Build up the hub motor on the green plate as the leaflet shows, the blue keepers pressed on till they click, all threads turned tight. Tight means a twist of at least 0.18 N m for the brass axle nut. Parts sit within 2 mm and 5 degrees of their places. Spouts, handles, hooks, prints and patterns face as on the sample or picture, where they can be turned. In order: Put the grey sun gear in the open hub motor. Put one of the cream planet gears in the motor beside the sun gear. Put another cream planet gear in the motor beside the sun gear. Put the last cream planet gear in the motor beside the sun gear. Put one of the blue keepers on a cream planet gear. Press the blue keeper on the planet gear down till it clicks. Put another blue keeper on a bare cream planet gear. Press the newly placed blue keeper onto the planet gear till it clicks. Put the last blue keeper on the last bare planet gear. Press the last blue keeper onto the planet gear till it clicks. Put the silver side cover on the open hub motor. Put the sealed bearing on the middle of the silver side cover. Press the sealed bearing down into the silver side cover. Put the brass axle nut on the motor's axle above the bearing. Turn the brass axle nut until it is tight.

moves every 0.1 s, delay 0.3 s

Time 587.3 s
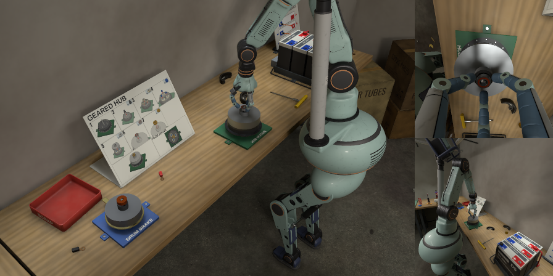C539 R535747609501600500457500590035t500474647i522513647m478513647e587615608

R500501500t500503500i495498500m503498500
Rt500504499i496498498m505497498
R500501500t500501500i499500500m501500500
R500501500i499499500m501500500
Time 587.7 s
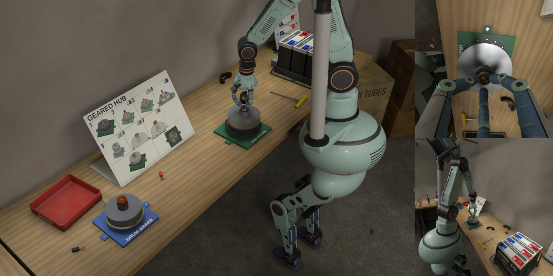C539 R536745609500600500457500590022t500482647i518510647m484509647e589615608

R500501500i500500501
R500501500
R500502500
R500504500
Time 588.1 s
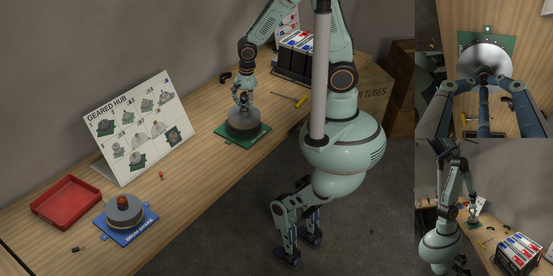C539 R536745609501600500457500590015t500484647i514508646m487508646e588615608

R500506500
R500507500
R500508500m499500500
R500509500
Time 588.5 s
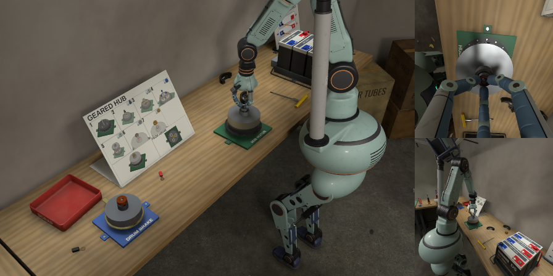C539 R536746609501600500457500590015t500484647i514508647m487508647e588615608

R500509500
R501509500
R502511500i503501502
R502512500t500501500i503502503
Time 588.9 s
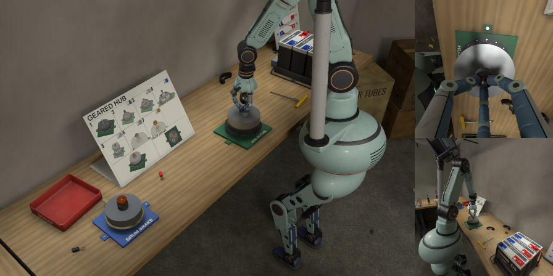C539 R535749609500600500457500590015t500484647i513507646m487508647e585616609

R502514500t500503499i501501501m503499499
Rt500506497i496498499m507497497
Rt500509496i492496497m511494495
Rm510494496
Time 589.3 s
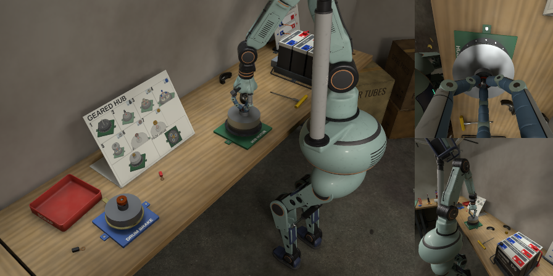C539 R535749609499600500457500590014t500484646i512506644m486507646e585616609

hold
R500512500t500506498
R500506500
R500500500i495497498
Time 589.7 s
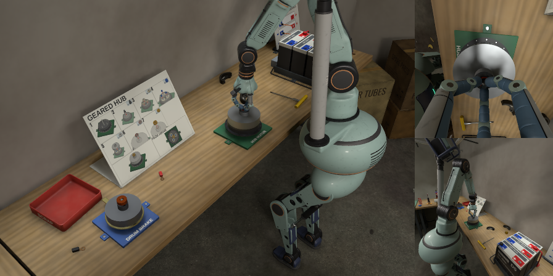C539 R535750609500600500457500590010t500487645i510506643m487508644e585616609

R501490501t500500499i499500500m504497498
R501480503500501502500t500490501i509505502m494503500
R502478511500504505500t500483502i515509503m484509503
R503483520499506507500t500484502i515509503m484509503
R504488530500509509500
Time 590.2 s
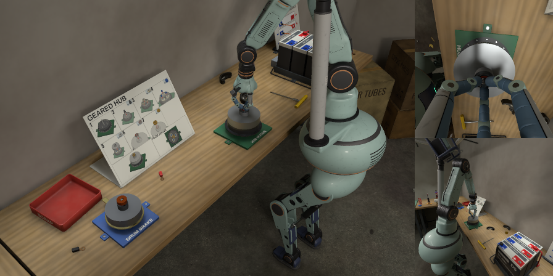C539 R535748609501600500457500590007t500488645i510506644m491506644e586616608

R505493536502512511500
R505496540503513511500
R505498542504513510500m499500500
R505501544505513509500
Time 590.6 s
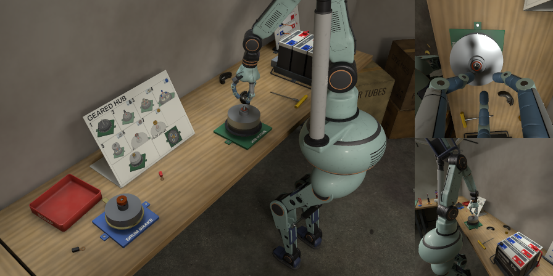C539 R536740617491600500466497594041t500471647i524514647m476514646e597612609

R505503545506513507500
R506504545505513506500
R506506545504513504500
R505507547504512502500
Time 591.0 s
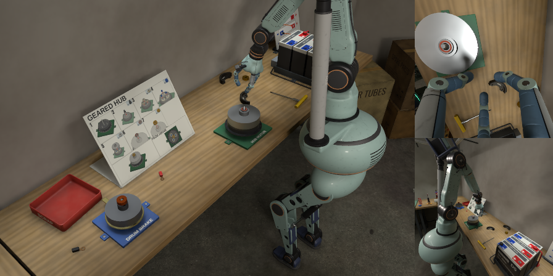C539 R537739633477597506483490598044t500470647i526515647m474515647e602611611

R504508548503512501500
R505509548501511499500
R506510548500510498500
R505511548498510497500
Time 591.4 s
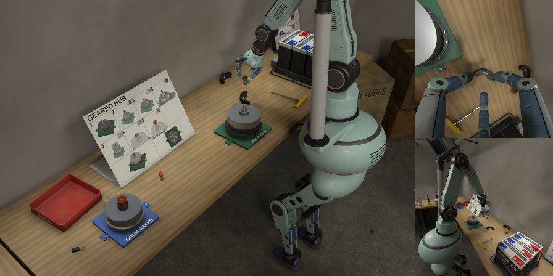C539 R539741653472594517504484599044t500470647i526515647m474515647e599613616

R504512548497510495500
R504514547496509494500
R505515546494508494500
R504515545493507493500
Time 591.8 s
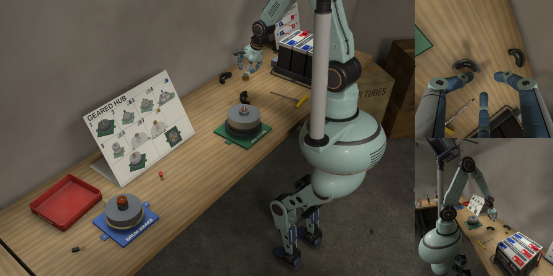C539 R540745674476595521519483597044t500470647i526515647m474515647e593618627

R504517544492507493500
R503519539492506493500
R503520535492505494500
R503520527493503496500
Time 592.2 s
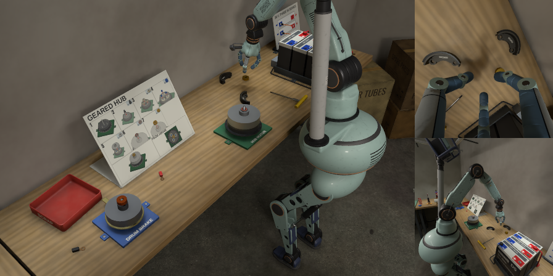C539 R542751698489598514532490594044t500470647i526515647m474515647e586628642

R502519518495502497500
R501515510
R500510504500501500500
hold
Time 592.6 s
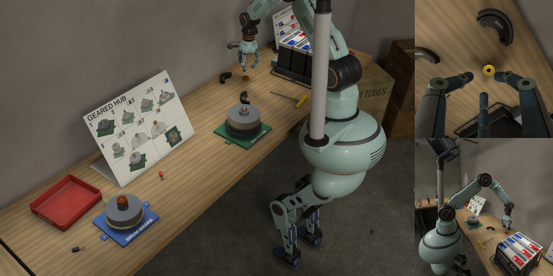C539 R543759711498600503538498593044t500470647i526515647m474515647e581642656

R500501500500500500500
hold
hold
hold
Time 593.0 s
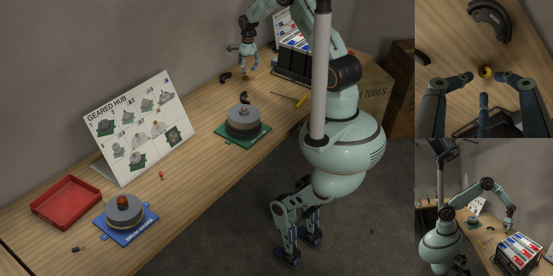C539 R543765715500600500539500592044t500470647i526515647m474515647e579647660

R500505500
R500512500
R499518500
R499522500
R500519500500500501500
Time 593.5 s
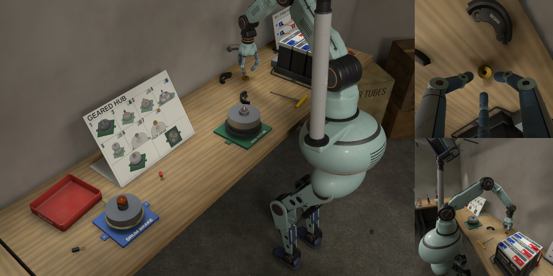C539 R543765715501600500539500592044t500470647i526515647m474515647e579648660

R500515500t500505500i495497500m504498500
R500510500
R500507500t500505500m504498500
Rt500505500i496497500m504498500
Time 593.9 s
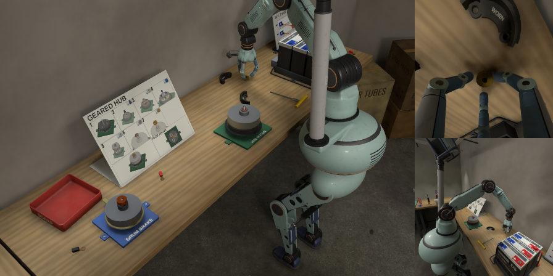C539 R543773715500600500539500592044t500470647i526515647m474515647e577653663

Rt500502499i497498499m502499499
Rt500507498i491495497m508495497
Rt500511495i485491492m514491493
Ri487492494m513492494
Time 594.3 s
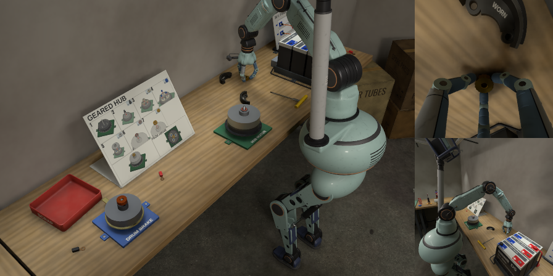C539 R543777715500600500539500592034t500475647i521513647m478513647e577655664

hold
R500499500m513493494
R500494500t500510496i487493494
R500487499i486492493
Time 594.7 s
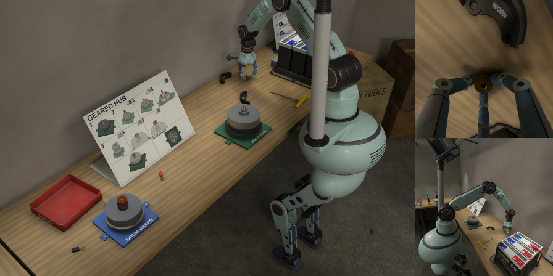C539 R543777715500600500539500592028t500478646i519511646m480511646e577654664

R500480493502498501500m514492494
R499476486504497502500t500511495i485491492m515491493
R497473476507494503500t500513495i483490491m516490492
R497473468509491504500
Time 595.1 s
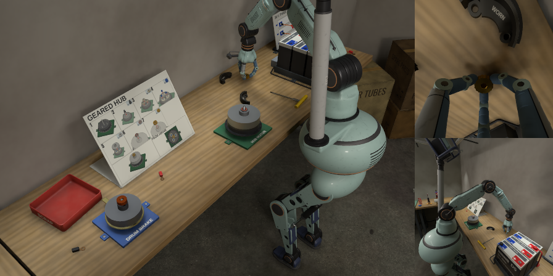C539 R543773715499600500539500592028t500478646i519511646m481511646e577653663

R497475463509489505500i483491491
R497478462508488505500m516491492
R496480461508487505500t500512495i484491492m515491493
R496481460507487505500t500511495i485492493m514492493
